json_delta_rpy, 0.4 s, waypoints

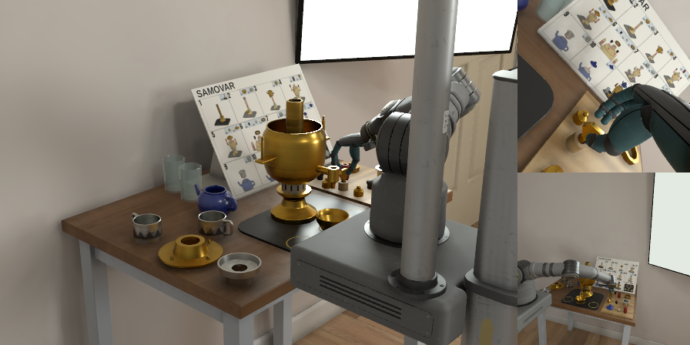R 504 -406 68, 21 0 -98, 98 1 21, 24, tips 13 21 104, 20 57 105, 5 58 105. Base. Camera -586 1065 730, 64 -68 -35, -73 -68 -1

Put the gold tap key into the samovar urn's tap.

{"arm": {"position": {"x": 0.4, "y": 0.1, "z": -6.4}, "rotation": {"roll": 0.0, "pitch": 0.0, "yaw": -0.1}, "grip": 0.30, "thumb": {"thumb_x": 0.0, "thumb_y": 0.9, "thumb_z": 0.0}, "index": {"index_x": 0.0, "index_y": 0.1, "index_z": 0.0}, "middle": {"middle_x": 0.0, "middle_y": -1.5, "middle_z": 0.0}}}
